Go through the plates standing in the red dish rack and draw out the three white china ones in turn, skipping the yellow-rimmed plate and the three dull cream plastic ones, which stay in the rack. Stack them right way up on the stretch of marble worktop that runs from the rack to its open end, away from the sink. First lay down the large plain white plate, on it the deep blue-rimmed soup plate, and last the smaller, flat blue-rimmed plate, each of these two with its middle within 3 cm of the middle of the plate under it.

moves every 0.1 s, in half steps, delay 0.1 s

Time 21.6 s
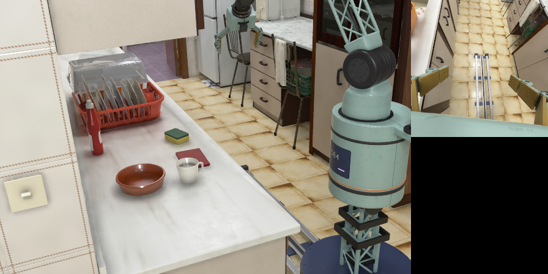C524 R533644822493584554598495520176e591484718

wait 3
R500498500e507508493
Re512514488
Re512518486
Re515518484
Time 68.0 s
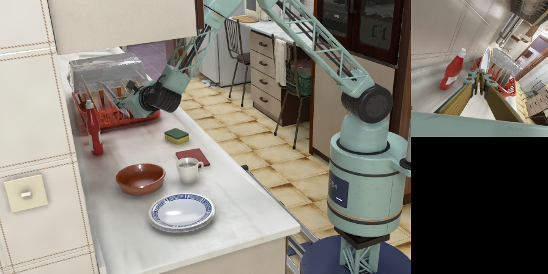C524 R411655677440528575562459566002e535540633

R554514407513490482500
R553514405513490482500
R555514405513490482500
R557514405513488480500
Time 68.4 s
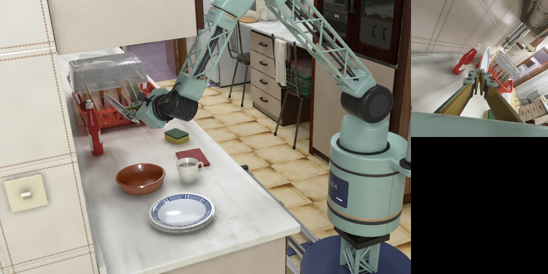C524 R423658657437530572550445567002e542538622

R555516405513488480500
R553516405513488482500
R555516405513490482500
R554514407513490482500
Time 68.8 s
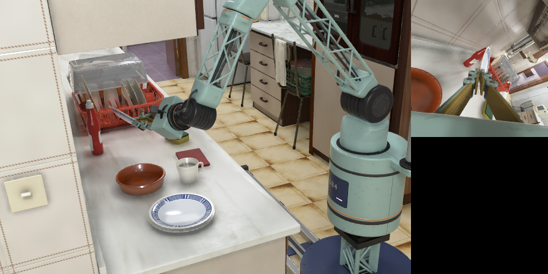C524 R435661637434532568535433565002e549536610

R554516407513488482500
R555516405513488482500
R555516405513488482500
R555516405513488482500
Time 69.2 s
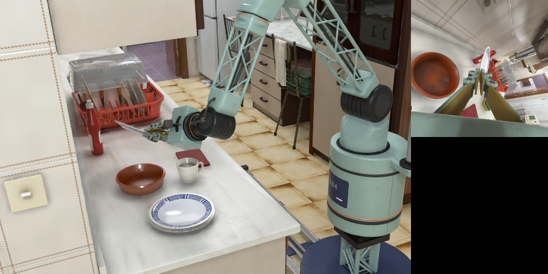C524 R447664616432534565520423561002e556536599

R555514405513488482500
R555514405513488482500
R555516405513488482500
R555516405513488482500
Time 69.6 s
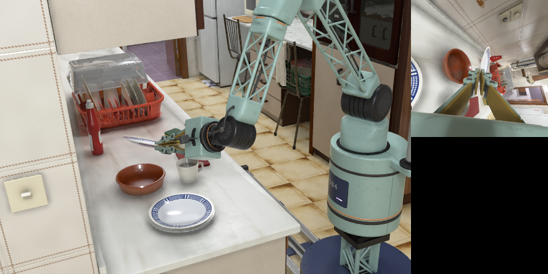C524 R459667596431537562504416554002e564537588

R555516403513486482500
R555516405511486481500
R555516405511488481500
R555514405513488482500
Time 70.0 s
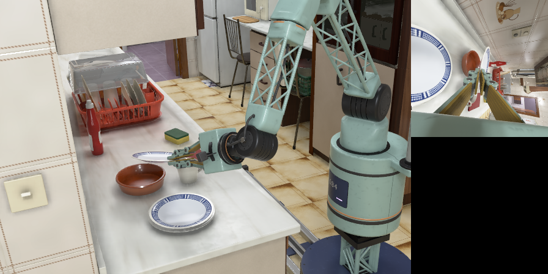C524 R470670576430540559488412546002e572539577

R555514405513486482500
R555516405513486482500
R552526409511488483500
R545536418510490485500
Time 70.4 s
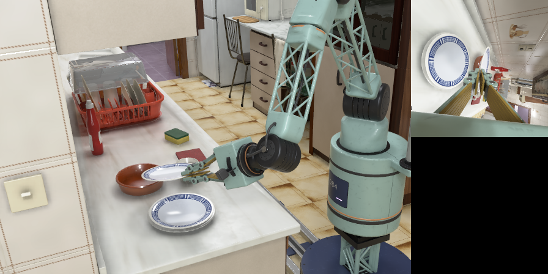C524 R482673555431545557472411536002e580542567

R528548450507492491500
R511558479
R503548496
R502528498
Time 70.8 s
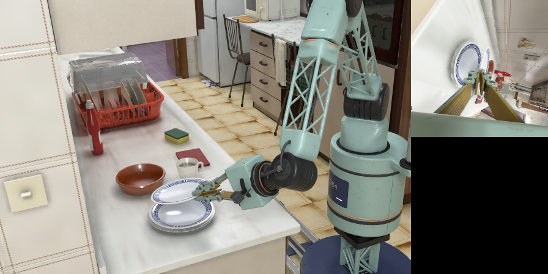C524 R489682544431546556464411529002e582549558

R502510500
hold
hold
hold
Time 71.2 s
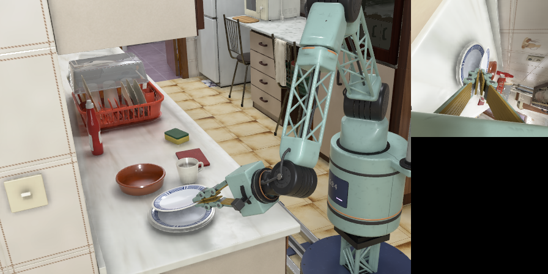C524 R489686543431547555463412530002e581551556

R500512500
R500526500
R498532500
R498530500
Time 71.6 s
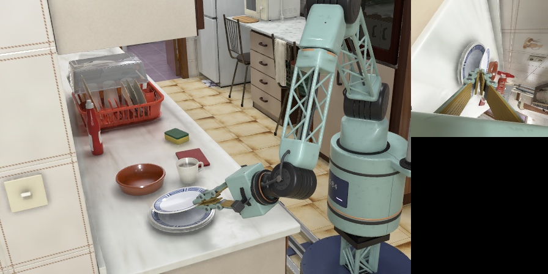C524 R489689543431547555463412530002e581552555

R498524500
R500518500
hold
hold
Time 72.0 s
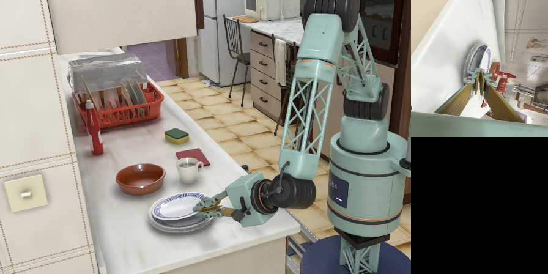C524 R488694543431546556464411529002e579556552

R500500500
hold
R498502500500500498510
hold
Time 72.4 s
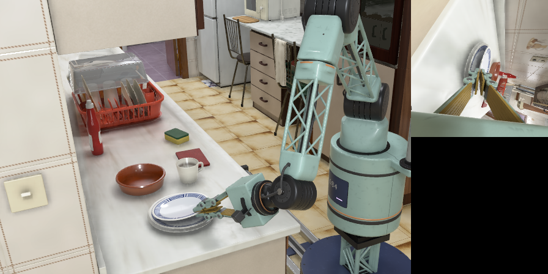C524 R488695543431546555464411529002e579557552

hold
hold
R500500500498500498500
R500498500493500493500
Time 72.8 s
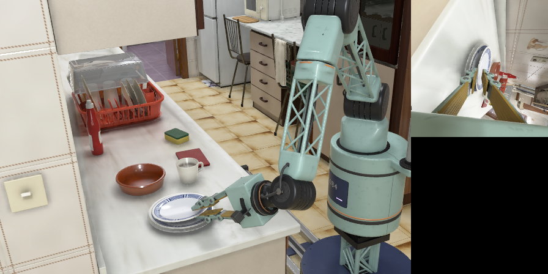C524 R488695543431546556464411529016e579557552

R500498500488500486500
R500496502485500480500
R498496502481500477500
R497494504480500475500
